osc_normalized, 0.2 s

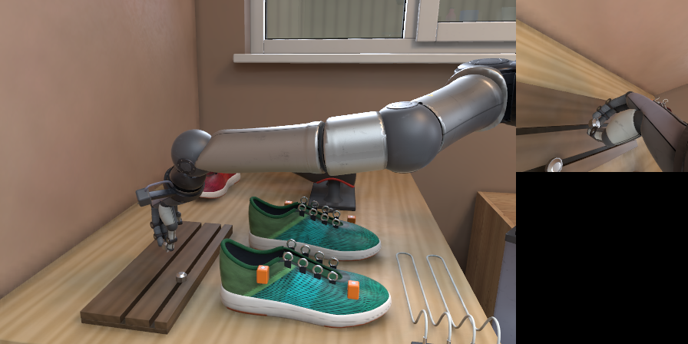R 501 -502 64, 0 0 -100, -13 -99 0, 12, tips 13 26 104, 20 50 105, 6 50 106, -8 34 52. Base. Camera 855 112 382, -66 -70 -27, -73 68 0

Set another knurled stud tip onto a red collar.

[-0.119, -0.015, 0.209, 0.001, 0.000, 0.051, 1.00, 0.000, 0.000, 0.000, 0.000, 0.000, 0.000, 0.000, 0.000, 0.000, 0.000, 0.000, -0.007, 0.000, 0.000, 0.000]
